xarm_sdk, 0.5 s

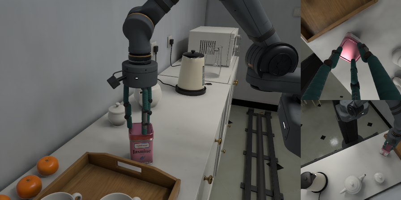R 547 153 130, 0 0 -100, 97 26 0, 53. Camera 279 711 482, 35 -85 -40, -92 -39 1
arm.set_servo_cartesian([546.5, 153.3, 129.5, 179.8, -0.1, 104.9])
arm.set_gripper_position(350)

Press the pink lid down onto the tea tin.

arm.set_servo_cartesian([546.6, 153.5, 178.1, 180.4, -0.1, 104.9])
arm.set_gripper_position(617)
